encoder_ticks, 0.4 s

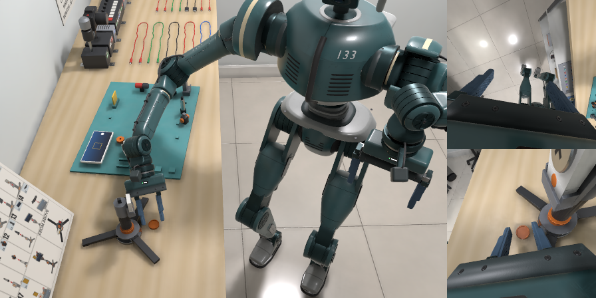R joints 19 51 -32 88 82 -45 138, 514 -275 29, 47 52 -71, 73 -68 -2, 42. L joints 129 57 -107 112 -65 98 -127, 387 253 372, 0 0 -100, 0 -100 0, 110. Torso joints 396. Base. Camera 1003 269 1025, -59 -37 -71, -53 85 0
2259,2624,1680,3049,2985,1537,3613,42,3518,2701,830,3324,1311,3159,608,110,396,0,0,2048

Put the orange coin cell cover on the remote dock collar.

2255,2612,1677,3032,2986,1544,3597,42,3519,2701,830,3325,1311,3159,608,110,396,0,0,2048
